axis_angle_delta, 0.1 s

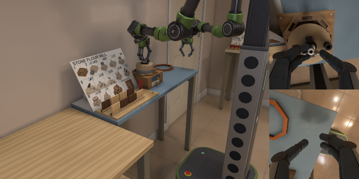R 435 -357 962, 0 0 -100, -93 -38 0, 26, tips 0 -22 146, 12 20 147, -12 21 147. L 556 50 1004, 0 -10 -99, -18 -98 10, 21, tips 0 20 145, 12 -19 147, -12 -16 146. Base. Camera -306 1272 1387, 57 -73 -38, -79 -61 -3

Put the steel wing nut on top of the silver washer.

right position: 0.0 0.0 0.0; gripper: 2.6; thumb: 0.0 -0.1 0.0; index: 0.0 0.0 0.0; middle: 0.0 0.1 0.0
left position: 0.1 0.2 0.2; gripper: 3.4; thumb: 0.0 0.8 0.0; index: 0.0 -0.8 0.0; middle: 0.0 -1.0 0.0
base: 0.0 0.0 0.0
